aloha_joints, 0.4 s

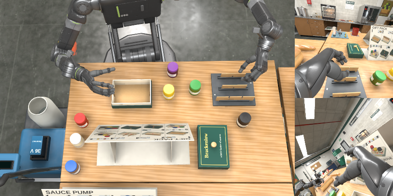R joints 29 34 -1 123 -90 34 -138, 482 -132 250, 10 99 4, 91 -10 41, 96, tips 15 -12 123, 21 106 124, 4 106 125, -13 107 122, -28 104 102. L joints 32 79 -5 88 117 -57 11, 523 436 157, 16 -69 -70, -99 -9 -14, 26, tips 15 -27 124, 24 -68 125, 7 -67 125, -9 -40 66, -21 -39 59. Torso joints 184. Base. Camera 1119 -21 1530, -38 2 -93, 16 99 -5
[0.554, 1.387, -0.093, 1.534, 2.038, -0.996, 0.187, 0.27, 0.015, -0.027, 0.124, 0.024, -0.068, 0.125, 0.007, -0.067, 0.125, -0.009, -0.040, 0.066, -0.021, -0.039, 0.059, 0.498, 0.590, -0.026, 2.150, -1.569, 0.590, -2.416, 1.00, 0.015, -0.012, 0.123, 0.021, 0.106, 0.124, 0.004, 0.106, 0.125, -0.013, 0.107, 0.122, -0.028, 0.104, 0.102, 0.184, 0.000, 0.000, 0.000]

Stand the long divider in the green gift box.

[0.850, 1.211, -0.252, 1.439, 1.807, -1.184, 0.166, 0.26, 0.015, -0.027, 0.124, 0.024, -0.067, 0.125, 0.007, -0.067, 0.125, -0.009, -0.040, 0.066, -0.021, -0.040, 0.060, 0.495, 0.588, -0.026, 2.147, -1.564, 0.590, -2.424, 1.00, 0.015, -0.012, 0.123, 0.021, 0.106, 0.124, 0.004, 0.106, 0.125, -0.013, 0.107, 0.122, -0.028, 0.104, 0.102, 0.185, 0.000, 0.000, 0.000]
